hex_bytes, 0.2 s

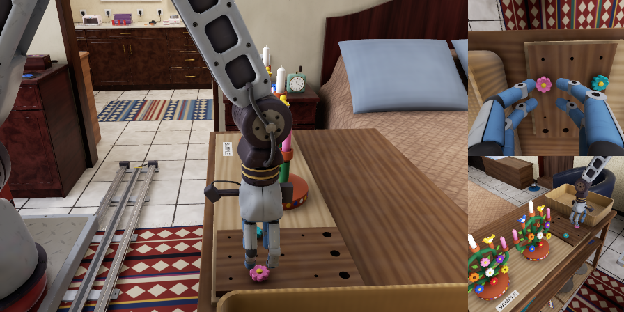R 41 430 519, 1 100 1, -4 -1 100, 31, tips 18 -24 146, 18 24 146, -18 24 147, -18 -23 147. Base. Camera 512, 0 42 91, 100 1 0

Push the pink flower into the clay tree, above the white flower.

7FF7E3889815827806C02800800800800800800800800800800800800800800800
